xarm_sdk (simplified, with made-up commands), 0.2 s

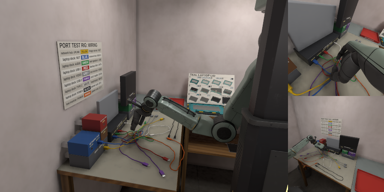R 189 607 84, -12 37 -92, 97 25 -3, 17, tips 22 31 129, 23 82 130, 8 52 90, -13 48 80. Base. Camera -743 310 545, 94 23 -27, 24 -97 1
arm.set_servo_cartesian([189.3, 607.5, 84.1, -178.2, -22.8, 103.5])
arm.set_gripper_position(125)
arm.move_thumb(22.2, 30.9, 128.8)
arm.move_index(23.2, 81.6, 130.2)
arm.move_middle(8.2, 52.3, 89.9)
arm.move_ring(-13.3, 48.3, 79.8)
base.move(0.0, 0.0, 0.0)

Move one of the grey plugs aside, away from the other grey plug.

arm.set_servo_cartesian([245.3, 593.0, 85.3, -178.3, -21.7, 109.7])
arm.set_gripper_position(128)
arm.move_thumb(22.8, 30.6, 128.4)
arm.move_middle(8.2, 52.3, 90.0)
arm.move_ring(-13.4, 48.8, 79.3)
